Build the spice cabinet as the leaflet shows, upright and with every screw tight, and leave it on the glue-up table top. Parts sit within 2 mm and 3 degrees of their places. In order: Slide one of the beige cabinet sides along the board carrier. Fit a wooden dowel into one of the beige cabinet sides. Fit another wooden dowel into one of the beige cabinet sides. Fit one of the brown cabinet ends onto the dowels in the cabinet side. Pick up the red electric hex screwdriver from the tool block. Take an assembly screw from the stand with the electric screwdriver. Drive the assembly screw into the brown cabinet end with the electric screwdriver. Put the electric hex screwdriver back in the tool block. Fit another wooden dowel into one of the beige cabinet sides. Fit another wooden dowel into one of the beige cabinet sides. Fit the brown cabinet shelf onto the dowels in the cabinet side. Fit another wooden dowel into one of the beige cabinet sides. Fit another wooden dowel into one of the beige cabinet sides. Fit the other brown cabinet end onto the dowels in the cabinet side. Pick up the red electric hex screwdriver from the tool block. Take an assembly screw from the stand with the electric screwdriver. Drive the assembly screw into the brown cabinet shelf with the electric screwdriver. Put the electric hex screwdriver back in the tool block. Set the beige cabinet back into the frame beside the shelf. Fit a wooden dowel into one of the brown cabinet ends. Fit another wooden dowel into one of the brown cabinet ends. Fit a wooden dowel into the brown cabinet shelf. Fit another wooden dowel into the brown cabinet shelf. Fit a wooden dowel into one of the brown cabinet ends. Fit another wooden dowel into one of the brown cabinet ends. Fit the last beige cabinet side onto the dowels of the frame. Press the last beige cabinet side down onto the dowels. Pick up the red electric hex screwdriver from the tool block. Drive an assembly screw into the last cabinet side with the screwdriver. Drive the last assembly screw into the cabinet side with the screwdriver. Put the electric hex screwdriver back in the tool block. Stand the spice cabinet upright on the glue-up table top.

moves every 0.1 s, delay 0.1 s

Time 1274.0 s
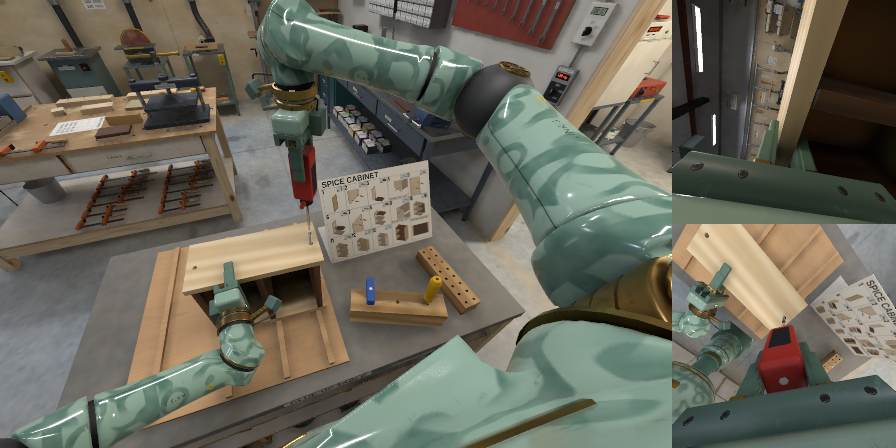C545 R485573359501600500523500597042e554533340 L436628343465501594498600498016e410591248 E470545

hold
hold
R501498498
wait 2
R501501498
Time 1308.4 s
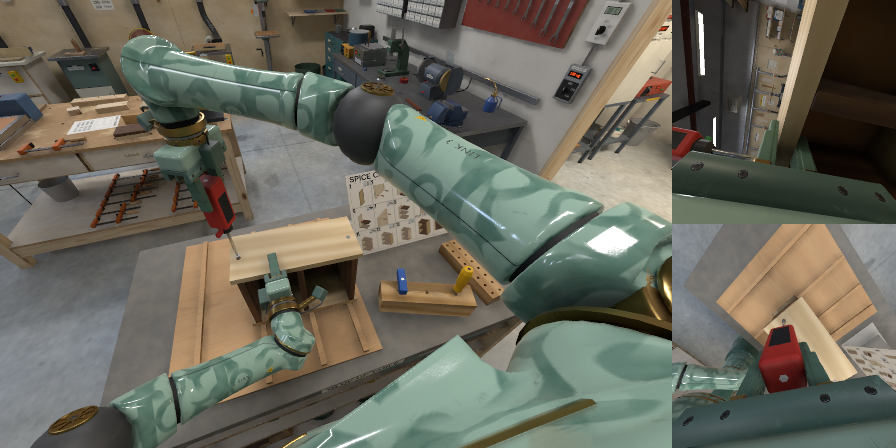C545 R441581347500600500520500598042e512534329 L460628350467500594498600499016e431594256 E470545

hold
R501507500
R501508500
hold
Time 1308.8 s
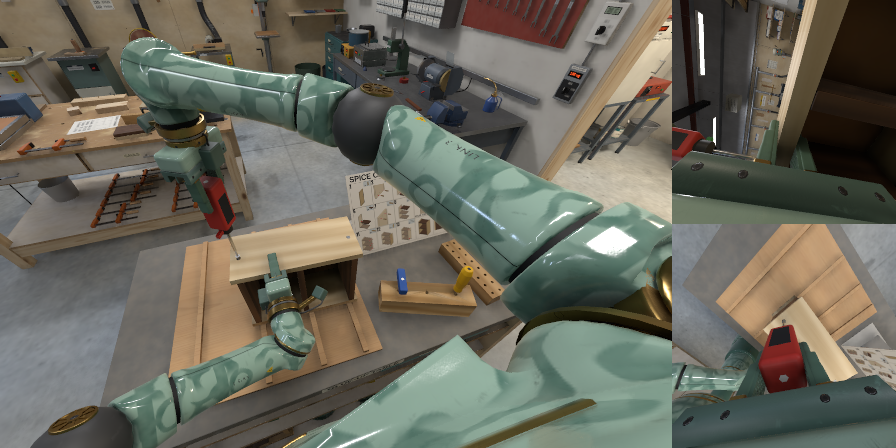C545 R441581347500600500520500598042e512535329 L460628350467500594498600499016e431594256 E470545

hold
R501508500
hold
hold
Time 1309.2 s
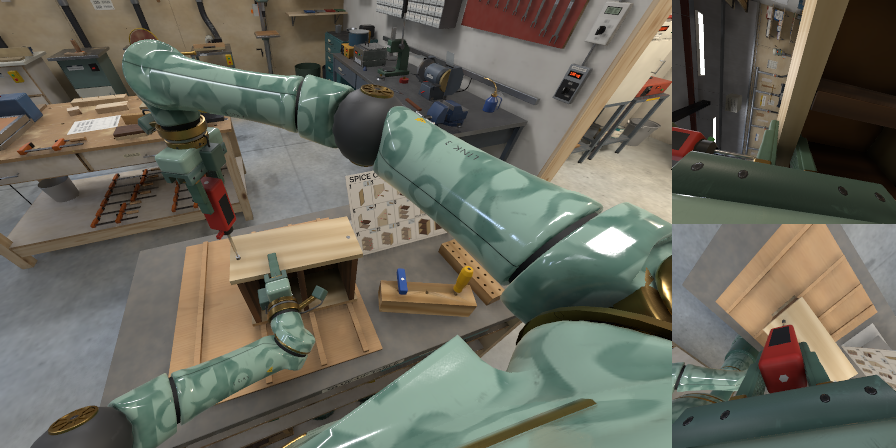C545 R441582347500600500519500598042e512535330 L460628350467500594498600499016e431594256 E470545

R501508500
hold
hold
hold
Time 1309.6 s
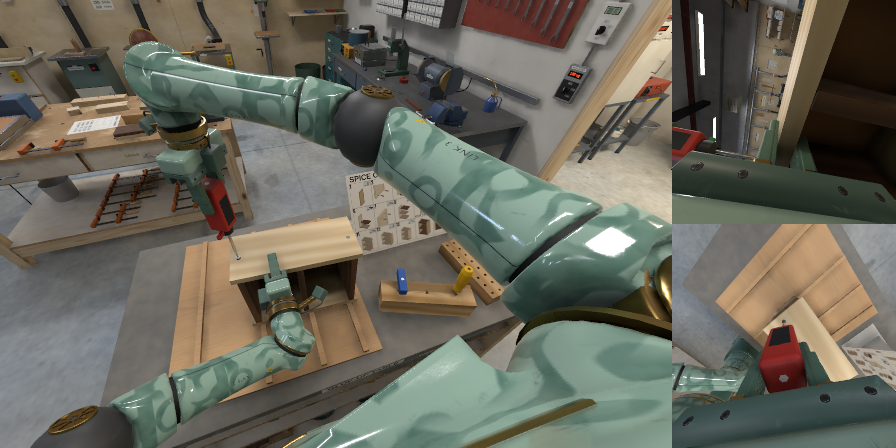C545 R441582347500600500519500598042e512536330 L460628350467500594498600499016e431594256 E470545

hold
hold
hold
R501505499
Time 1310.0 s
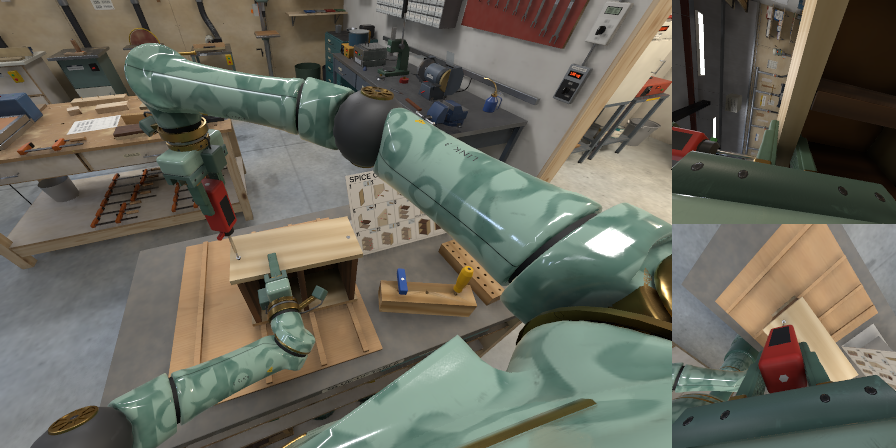C545 R441583347500600500519500598042e512536330 L460628350467500594498600499016e431594256 E470545

R501506499
R501507500
R501508500
hold
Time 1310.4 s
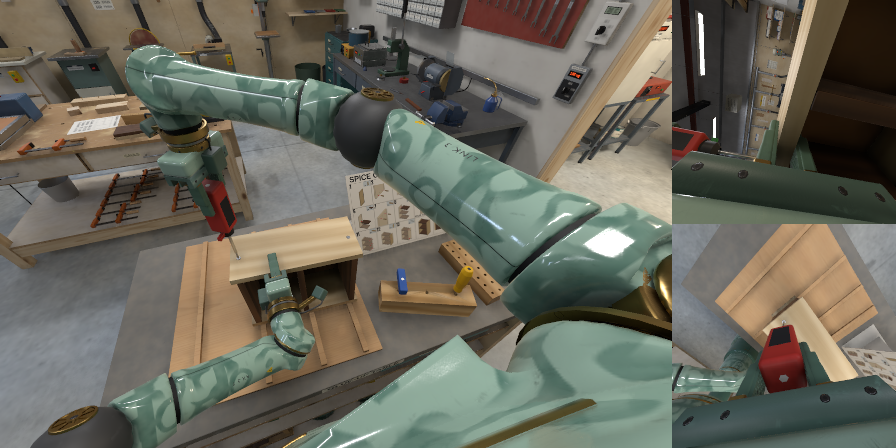C545 R441583347500600500519500598042e512536330 L460628350467500594498600499016e430594256 E470545

hold
R501508500
R501508499
R501508499
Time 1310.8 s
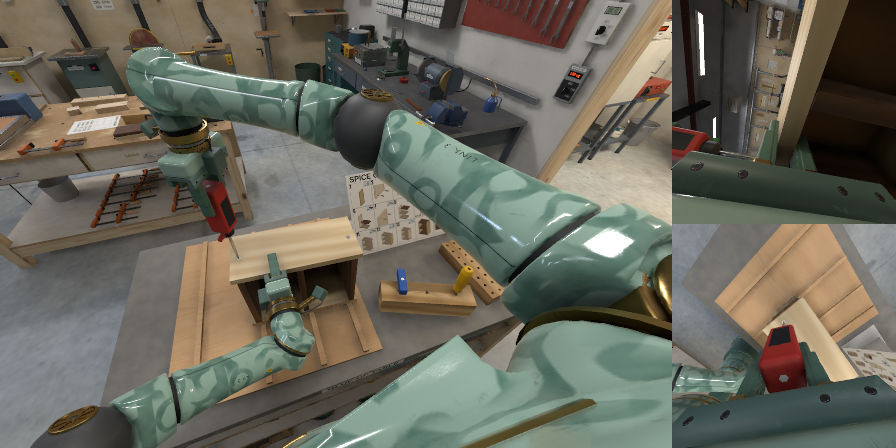C545 R441584347500600500518500598042e512536330 L460628350467500594498600499016e431594256 E470545

R501508500 L501497500
R501508500
hold
R501508499
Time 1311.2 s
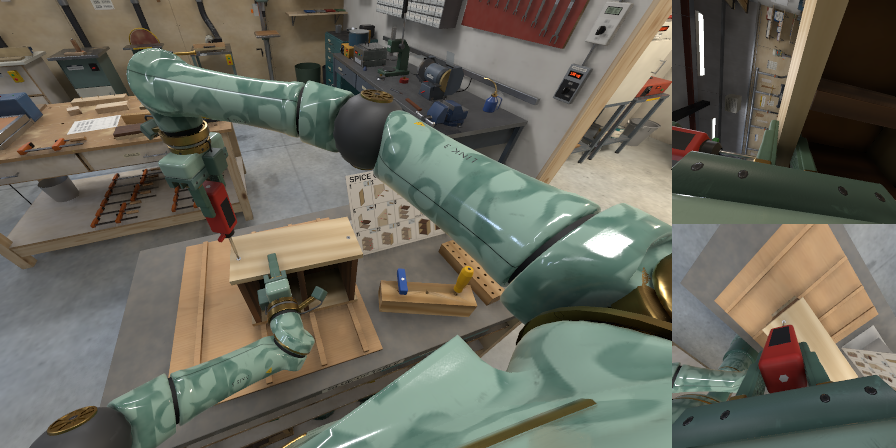C545 R441584347500600500518500598042e512537330 L460628350468500595498600500016e430594256 E470545

hold
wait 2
R501509500
hold
hold
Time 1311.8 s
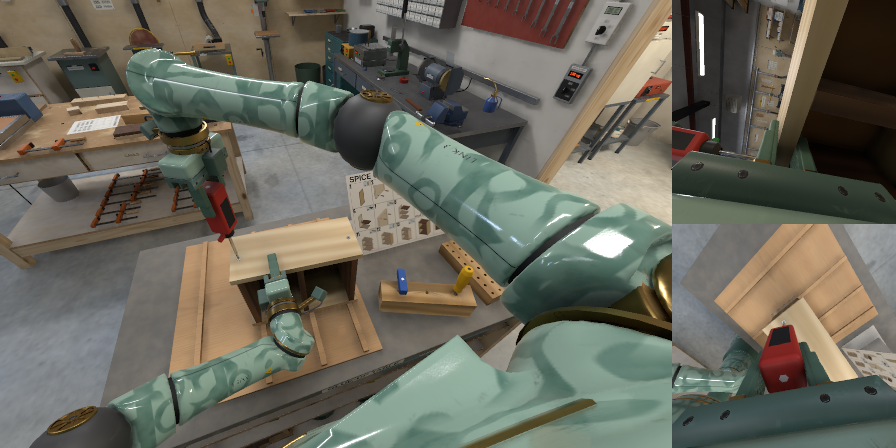C545 R441584347500600500518500598042e512537330 L460628350468500595498600500016e430594256 E470545

L501496500500499501529
hold
hold
R501509500
